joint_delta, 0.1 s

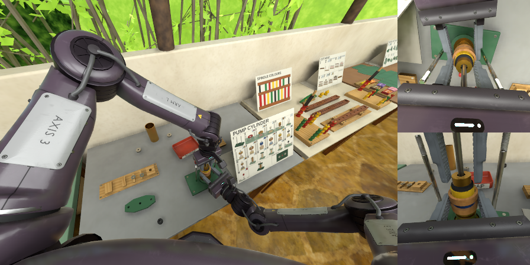R joints 47 43 -119 103 49 -7 -130, 434 1 99, 69 71 -17, 72 -70 0, 49. L joints 114 2 -132 99 -46 17 -140, 437 3 148, 0 -1 -100, -56 83 -1, 38. Torso joints 819. Base. Camera 134 6 709, 67 7 -74, 10 -99 0

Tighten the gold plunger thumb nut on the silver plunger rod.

R500500500500499500501492 L461526547488436475751500
